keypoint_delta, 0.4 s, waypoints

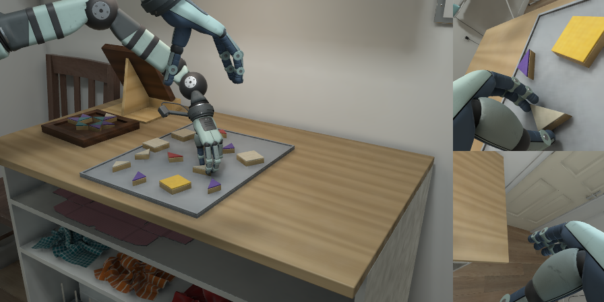R -36 162 680, 0 100 0, 96 0 29, 81, tips 13 -10 103, 18 89 104, 3 90 105, -11 90 102. L -48 470 1048, 0 100 0, -47 0 88, 35, tips 13 -16 105, 20 -63 106, 5 -63 105, -8 -34 55. Base. Camera 499, 0 38 92, 100 0 0

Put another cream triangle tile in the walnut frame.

R500500500500500500500500500 L500501500504501494498501505t500495500i500504500m500504500r500500500 B500500500
